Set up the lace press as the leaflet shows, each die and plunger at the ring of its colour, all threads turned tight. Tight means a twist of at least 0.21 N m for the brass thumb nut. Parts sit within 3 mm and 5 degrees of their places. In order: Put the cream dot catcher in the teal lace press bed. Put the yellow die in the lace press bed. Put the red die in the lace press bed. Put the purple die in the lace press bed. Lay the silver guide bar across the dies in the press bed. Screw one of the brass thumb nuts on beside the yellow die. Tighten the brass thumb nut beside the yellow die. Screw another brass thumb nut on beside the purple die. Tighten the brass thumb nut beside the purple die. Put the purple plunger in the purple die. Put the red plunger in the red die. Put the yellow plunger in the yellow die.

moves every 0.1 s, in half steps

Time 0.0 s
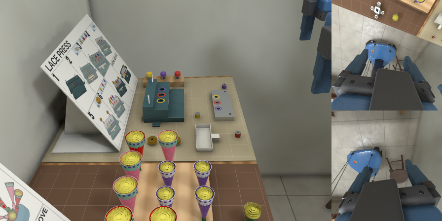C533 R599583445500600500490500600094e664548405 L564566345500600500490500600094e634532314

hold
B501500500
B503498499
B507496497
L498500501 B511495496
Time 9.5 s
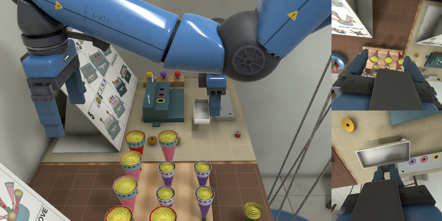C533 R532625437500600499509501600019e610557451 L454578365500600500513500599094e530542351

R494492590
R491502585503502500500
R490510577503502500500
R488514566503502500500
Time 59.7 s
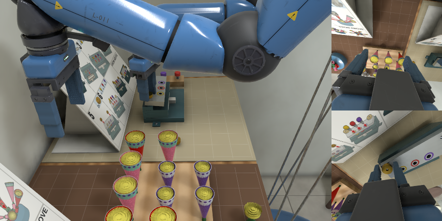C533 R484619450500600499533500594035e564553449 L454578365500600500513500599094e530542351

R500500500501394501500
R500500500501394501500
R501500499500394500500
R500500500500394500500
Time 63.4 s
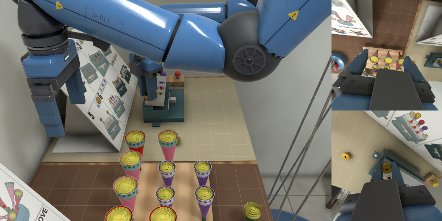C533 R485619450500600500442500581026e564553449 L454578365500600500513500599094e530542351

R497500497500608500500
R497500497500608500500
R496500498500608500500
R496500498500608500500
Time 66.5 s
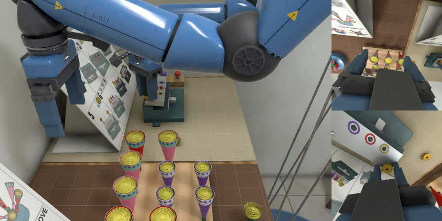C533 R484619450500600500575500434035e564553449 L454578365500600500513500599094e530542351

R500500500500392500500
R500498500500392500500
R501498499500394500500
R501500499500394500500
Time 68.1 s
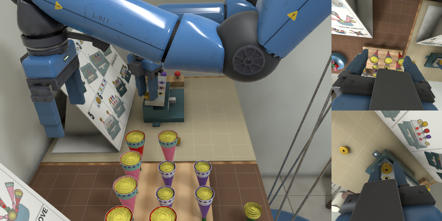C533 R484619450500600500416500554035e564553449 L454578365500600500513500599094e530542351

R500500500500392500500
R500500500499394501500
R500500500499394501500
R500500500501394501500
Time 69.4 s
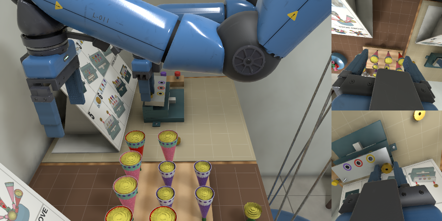C533 R484619450500600500478500402035e564553449 L454578365500600500513500599094e530542351

hold
hold
hold
hold
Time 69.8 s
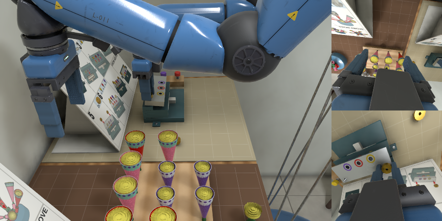C533 R484619450500600500478500402026e564553449 L454578365500600500513500599094e530542351

R501500499500508500500
R501500499500546500500
R501500499500586500500
R501500499500604500500
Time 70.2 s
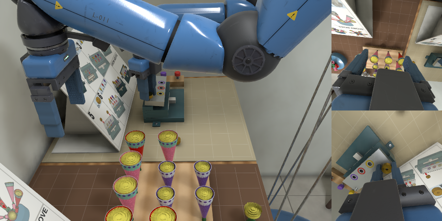C533 R484619450500600500438500422026e564553449 L454578365500600500513500599094e530542351

R501500499500606500500
R500500497500606500500
R500500497500606500500
R499500499500606500500
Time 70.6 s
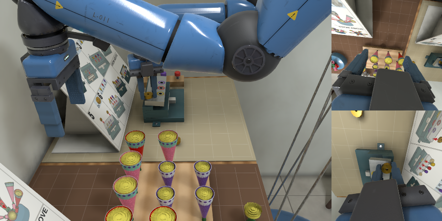C533 R484619450500600500400500492026e564553449 L454578365500600500513500599094e530542351

R499500499500608500500
R499500499500608500500
R499500499500606500500
R499500499500606500500
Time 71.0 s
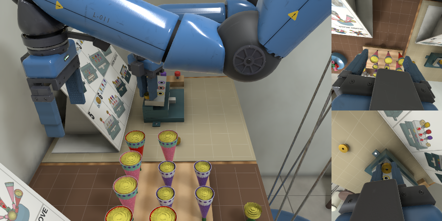C533 R485619450500600500426500567026e564553449 L454578365500600500513500599094e530542351

R497500497500608500500
R497498497500608500500
R497498497500606500500
R497498500500606500500
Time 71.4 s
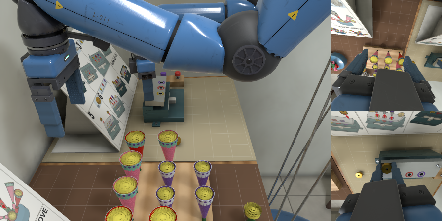C533 R485619450500600500499500600026e564553449 L454578365500600500513500599094e530542351

R497498500499608501500
R497498500499608501500
R497498500500606500500
R497498500500606500500
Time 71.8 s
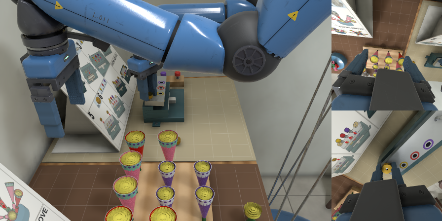C533 R485619450500600500573500568026e564553449 L454578365500600500513500599094e530542351

R497498500500608500500
R497498500500608500500
R497498500500606500500
R499498501500606500500
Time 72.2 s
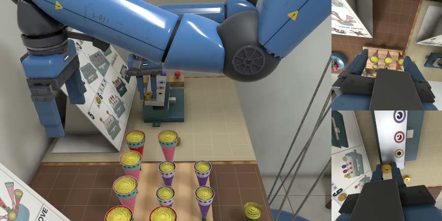C533 R484619450500600500600500493026e564553449 L454578365500600500513500599094e530542351

R499498501500608500500
R499498501500608500500
R499498501500606500500
R500498500500606500500
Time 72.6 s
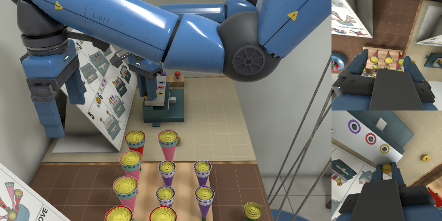C533 R484619450500600499570500429026e564553449 L454578365500600500513500599094e530542351

R500498500500600500500
R500498500500562500500
R500498500500520500500
hold
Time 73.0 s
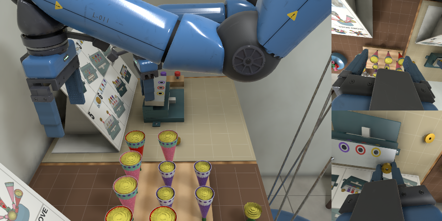C533 R484619450500600500530500405026e564553449 L454578365500600500513500599094e530542351

hold
R500498500500500500510
R500498500500500500509
hold
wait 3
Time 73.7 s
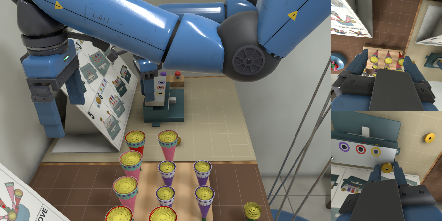C533 R484619450500600500530500405035e564553449 L454578365500600500513500599094e530542351

R501500499500476500500
R501500499500432500500
R501500501500402500500
R501500501500394500500
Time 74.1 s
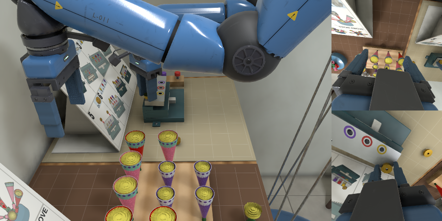C533 R484619450500600500568500427035e564553449 L454578365500600500513500599094e530542351

R500498500500394500500
R500498500500394500500
R500500500500392500500
R500500500500392500500
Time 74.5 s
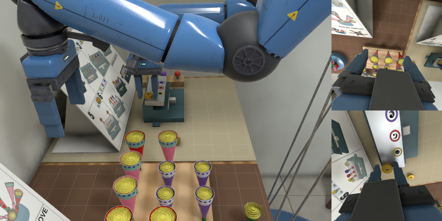C533 R484619450500600500600500500035e564553449 L454578365500600500513500599094e530542351

R500500500500394500500
R500500500500394500500
R501498499500392500500
R501498499500394500500
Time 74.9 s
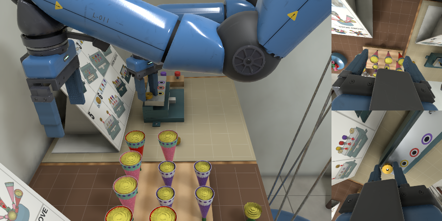C533 R484619450500600500568500573035e564553449 L454578365500600500513500599094e530542351

R500500500500394500500
R500500500500392500500
R500500500500394500500
R501500501500394500500
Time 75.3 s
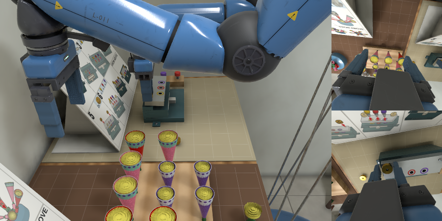C533 R484619450500600500493500600035e564553449 L454578365500600500513500599094e530542351

R500500500499394501500
R500498500499392501500
R501498501500392500500
R503500500501394501500
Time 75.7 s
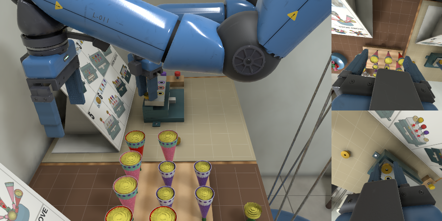C533 R484619450500600499422500562035e564553449 L454578365500600500513500599094e530542351

R500500500501394501500
R500500500500394500500
R500498500500392500500
R500498500500392500500
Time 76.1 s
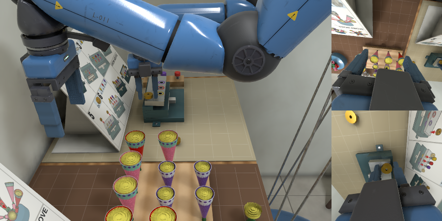C533 R484619450500600500401500485035e564553449 L454578365500600500513500599094e530542351

R500500500500394500500
R500500500500394500500
R501500499500394500500
R501498499500394500500
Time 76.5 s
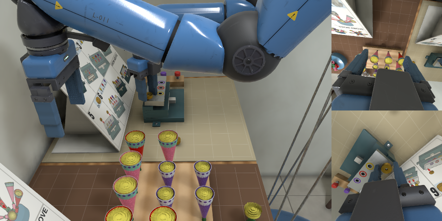C533 R484619450500600500443500418035e564553449 L454578365500600500513500599094e530542351

R500500500500418500500
R500500500499460501500
hold
hold
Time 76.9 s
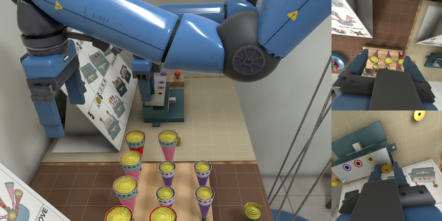C533 R484619450500600499478499402035e564553449 L454578365500600500513500599094e530542351

R500498500501502501465
hold
hold
R500500500
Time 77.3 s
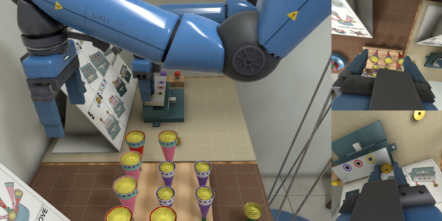C533 R484619450499600500478500403034e564553449 L454578365500600500513500599094e530542351

hold
hold
R500500500499524499500
R500500500499568499500
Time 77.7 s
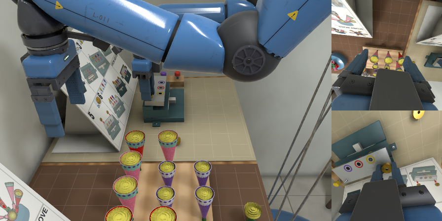C533 R484619450500600500470500405026e564553449 L454578365500600500513500599094e530542351

R500500500500598500500
R501500499500606500500
R500500497500606500500
R500500497500606500500
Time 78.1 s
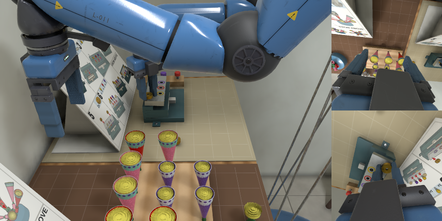C533 R484619450500600500412500453026e564553449 L454578365500600500513500599094e530542351

R499500499500606500500
R499500499500606500500
R499500499500608500500
R499500499500608500500
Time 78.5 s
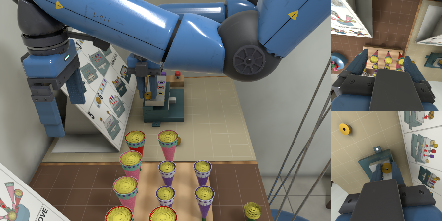C533 R484619450500600500405500533026e564553449 L454578365500600500513500599094e530542351

R499500499500606500500
R499500499500606500500
R499500499500608500500
R497500497500608500500
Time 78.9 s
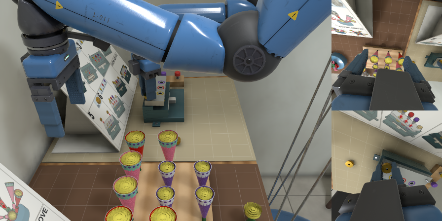C533 R485619450500600500460500592026e564553449 L454578365500600500513500599094e530542351

R497500497500606500500
R497500500500606500500
R497500500500606500500
R497500500500606500500
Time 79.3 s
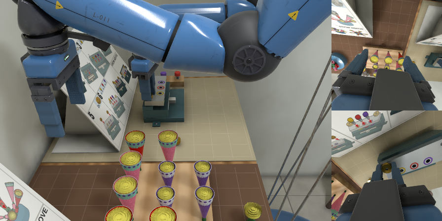C533 R485619450500600500539500592026e564553449 L454578365500600500513500599094e530542351

R497500500500608500500
R497498500500608500500
R497498500500606500500
R497498500500606500500
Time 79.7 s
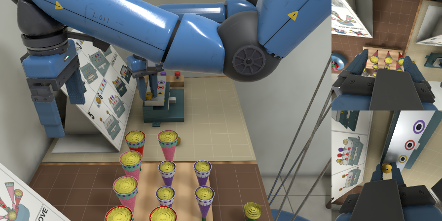C533 R484619450500600500594500534026e564553449 L454578365500600500513500599094e530542351

R499498501500608500500
R499498501500608500500
R499498501500606500500
R499498501500606500500
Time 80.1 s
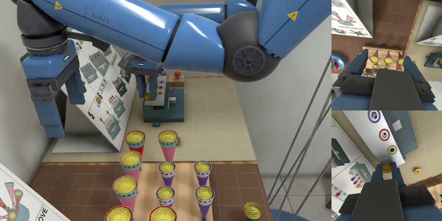C533 R484619450500600500589500454026e564553449 L454578365500600500513500599094e530542351

R500498500500608500500
R500498500500608500500
R500498500500582500500
R500498500500538500500
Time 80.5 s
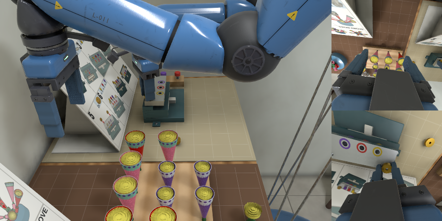C533 R484619450500600500533500406026e564553449 L454578365500600500513500599094e530542351

hold
hold
R500498500500500500510
R500498500500500500509
hold
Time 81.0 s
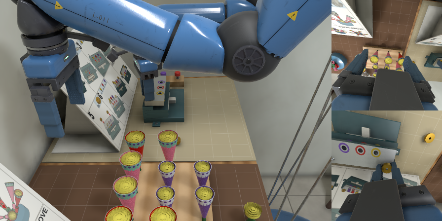C533 R484619450500600500529500404026e564553449 L454578365500600500513500599094e530542351

hold
R501500499500492500500
R501500499500456500500
R501500501500418500500
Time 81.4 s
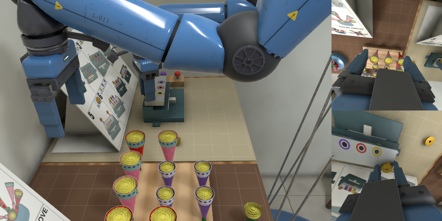C533 R484619450500600500543500410035e564553449 L454578365500600500513500599094e530542351

R501500501500402500500
R500500500500398500500
R500500500500398500500
R500498500500398500500
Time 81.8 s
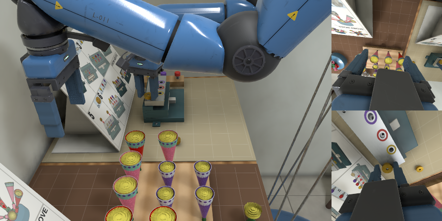C533 R484619450500600500594500465035e564553449 L454578365500600500513500599094e530542351

R501498499500398500500
R500500500500398500500
R500500500500398500500
R500500500500398500500
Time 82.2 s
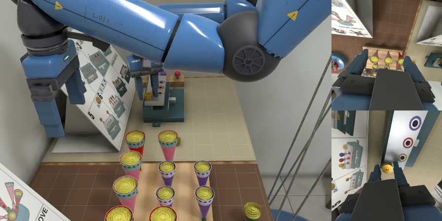C533 R484619450500600500591500542035e564553449 L454578365500600500513500599094e530542351

R501500499500398500500
R500500500500398500500
R501498501500398500500
R501498501500398500500
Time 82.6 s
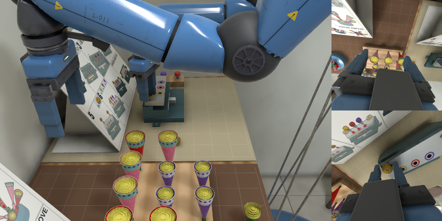C533 R484619450500600500543500590035e564553449 L454578365500600500513500599094e530542351

R501500499500398500500
R500500500500406500500
R500500500500442500500
hold
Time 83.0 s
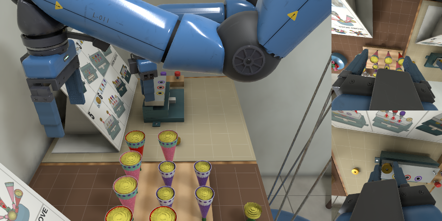C533 R484619450500600500471500596035e564553449 L454578365500600500513500599094e530542351

hold
R500498500500500500465
hold
hold
hold
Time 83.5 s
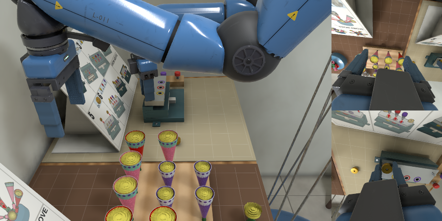C533 R484619450500600500470500595031e564553449 L454578365500600500513500599094e530542351

hold
hold
R500500500500508500500
R500500500500542500500
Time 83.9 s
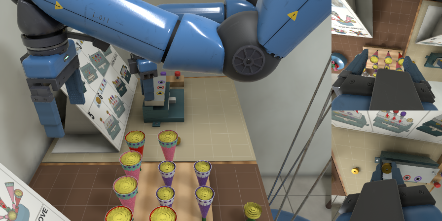C533 R484619450500600500477500597026e564553449 L454578365500600500513500599094e530542351

R500500500500576500500
R500500500500592500500
R501500499500596500500
R501500499500596500500
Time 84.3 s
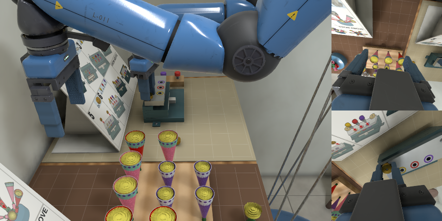C533 R484619450500600500545500589026e564553449 L454578365500600500513500599094e530542351

R501500499500596500500
R501500499500596500500
R500500497500596500500
R500500497500594500500
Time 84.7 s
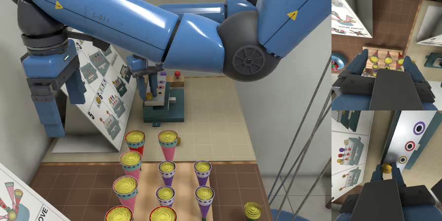C533 R484619450500600500593500536026e564553449 L454578365500600500513500599094e530542351

R500500497500594500500
R500500497500596500500
R500500497500596500500
R499500499500596500500
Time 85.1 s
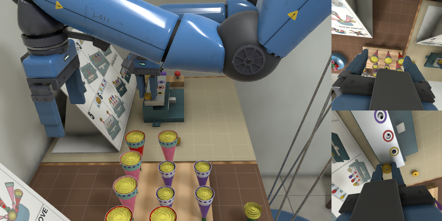C533 R484619450500600500593500464026e564553449 L454578365500600500513500599094e530542351

R497500497500596500500
R497500497500596500500
R497500497500590500500
R499500499500558500500
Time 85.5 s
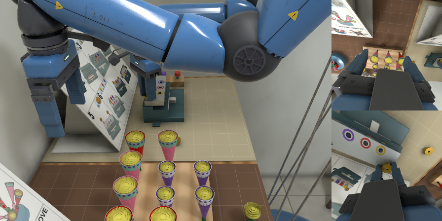C533 R484619450500600500552500414027e564553449 L454578365500600500513500599094e530542351

R500500500500522500500
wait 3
R501500501500502500510
hold
hold
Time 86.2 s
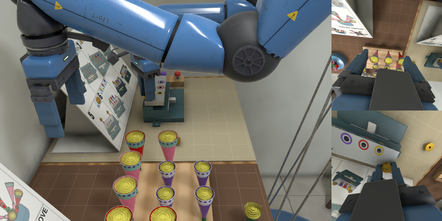C533 R484619450500600500548500412027e564553449 L454578365500600500513500599094e530542351

hold
hold
R500498500
hold
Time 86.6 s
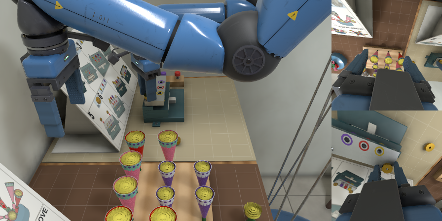C533 R484619450500600500547500412037e564553449 L454578365500600500513500599094e530542351

R500490497500494500500
R502482496500484500500
R506478492500470500500
R510476485500456500500
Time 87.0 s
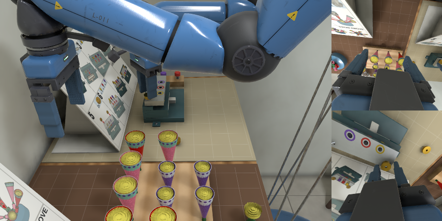C533 R485616449500600500558500419037e565553448 L454578365500600500513500599094e530542351

R514474476500440500500
R518478470500426500504
R524488461499414499500
R529498454499406499506
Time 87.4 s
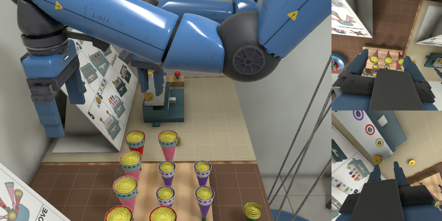C533 R489611442500600500592500461037e569555447 L454578365500600500513500599094e530542351

R530510453500404500500
R530520453500404500506
R529526454500404500500
R527530456500402500500
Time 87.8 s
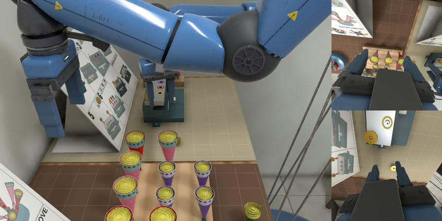C533 R495615432500600500594500534045e574556445 L454578365500600500513500599094e530542351

R526534457499404499500
R526538460499404499500
R524540464499410501500
R518540470499418501500
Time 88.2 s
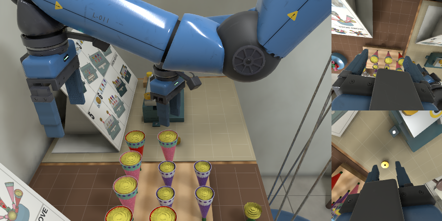C533 R500624423500600500547500588045e578557443 L454578365500600500513500599094e530542351

R514536476500432500500
R511528482500446500500
R507522490500462500500
R504516496500476500500
